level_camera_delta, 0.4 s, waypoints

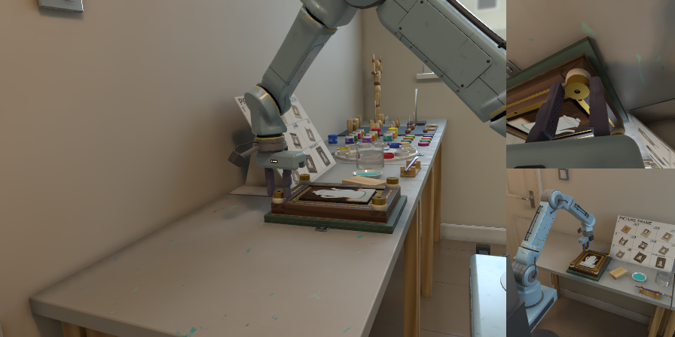R 27 238 900, 0 100 0, -76 0 65, 32. Base. Camera 304, -1 20 98, 100 7 0

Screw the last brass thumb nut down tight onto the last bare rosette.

R497500487500391500500 B500500500
